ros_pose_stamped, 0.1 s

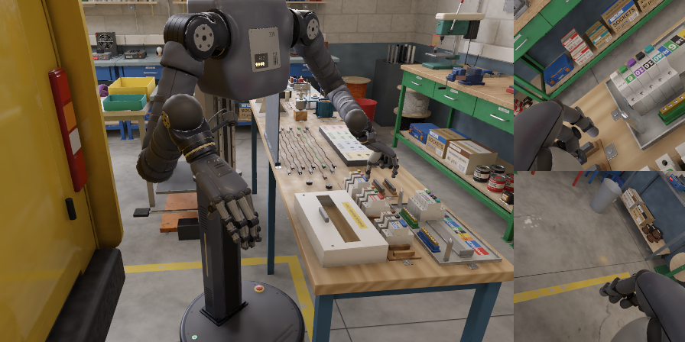R 428 -436 283, 0 0 -100, 100 0 0, 96, tips 15 -12 123, 21 106 124, 4 106 125, -13 107 122, -28 104 102. L 379 313 113, 0 0 -100, -67 -75 0, 51, tips 15 -1 124, 15 -92 125, 6 -43 74, -10 -40 66, -22 -39 59. Base. Camera 870 -843 664, -62 67 -41, 73 68 0
right_pose: {position: {x: 0.4279, y: -0.4358, z: 0.2826}, orientation: {x: -0.707, y: -0.707, z: 0.000, w: 0.001}}
right_gripper: {position: 0.0960}
right_thumb: {thumb_x: 0.0149, thumb_y: -0.0121, thumb_z: 0.1231}
right_index: {index_x: 0.0211, index_y: 0.1057, index_z: 0.1242}
right_middle: {middle_x: 0.0039, middle_y: 0.1063, middle_z: 0.1253}
right_ring: {ring_x: -0.0125, ring_y: 0.1067, ring_z: 0.1216}
right_little: {little_x: -0.0282, little_y: 0.1044, little_z: 0.1022}
left_pose: {position: {x: 0.3793, y: 0.3129, z: 0.1131}, orientation: {x: -0.934, y: 0.357, z: -0.001, w: 0.001}}
left_gripper: {position: 0.0513}
left_thumb: {thumb_x: 0.0147, thumb_y: -0.0011, thumb_z: 0.1240}
left_index: {index_x: 0.0146, index_y: -0.0915, index_z: 0.1248}
left_middle: {middle_x: 0.0062, middle_y: -0.0434, middle_z: 0.0738}
left_ring: {ring_x: -0.0097, ring_y: -0.0401, ring_z: 0.0655}
left_little: {little_x: -0.0215, little_y: -0.0393, little_z: 0.0594}
base: {forward: 0.0000, left: 0.0000, turn_left: 0.000}

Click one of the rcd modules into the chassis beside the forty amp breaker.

right_pose: {position: {x: 0.4279, y: -0.4358, z: 0.2830}, orientation: {x: -0.707, y: -0.707, z: 0.000, w: 0.000}}
right_thumb: {thumb_x: 0.0149, thumb_y: -0.0120, thumb_z: 0.1231}
left_pose: {position: {x: 0.3344, y: 0.3117, z: 0.1132}, orientation: {x: -0.935, y: 0.355, z: 0.002, w: 0.000}}
left_gripper: {position: 0.0512}
left_thumb: {thumb_x: 0.0142, thumb_y: -0.0015, thumb_z: 0.1238}
left_index: {index_x: 0.0146, index_y: -0.0918, index_z: 0.1248}
left_middle: {middle_x: 0.0062, middle_y: -0.0434, middle_z: 0.0732}
left_ring: {ring_x: -0.0098, ring_y: -0.0403, ring_z: 0.0658}
left_little: {little_x: -0.0211, little_y: -0.0394, little_z: 0.0592}
